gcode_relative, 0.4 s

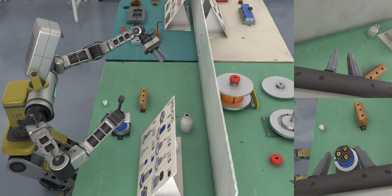R 424 -140 107, 8 76 -64, 99 -11 0, 62. L 680 212 181, 57 -59 -57, -72 -70 0, 23. Base. Camera 442 -1343 1214, 7 76 -64, 99 -11 -2

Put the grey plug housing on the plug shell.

T1 G91 G1 X37.9 Y57.8 Z26.8 A-0.1 B0.0 C-19.9 S62.4
